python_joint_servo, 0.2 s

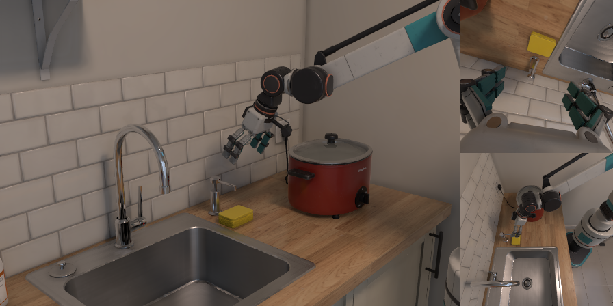R joints 33 20 117 -4 62 8, 610 -398 218, 35 -30 -88, 65 76 0, 120. Torso joints 130. Camera 684 1036 652, -2 -96 -29, -100 3 -1
arm.servo_j([0.582, 0.349, 2.044, -0.065, 1.088, 0.136])
arm.gripper.move(0.120)
torso.move(0.130)

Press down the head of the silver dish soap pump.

finish()
